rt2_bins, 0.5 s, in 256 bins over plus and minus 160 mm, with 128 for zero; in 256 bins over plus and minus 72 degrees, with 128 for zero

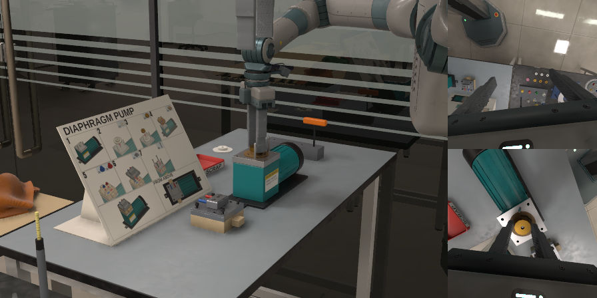R 509 -242 151, 0 0 -100, -56 83 0, 44. L 377 461 533, 0 0 -100, 0 100 0, 128. Base. Camera 205 1347 640, 23 -93 -30, -97 -24 0

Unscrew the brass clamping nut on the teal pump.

0 128 128 128 128 128 24 167 128 128 128 128 128 128 0 128 128 128
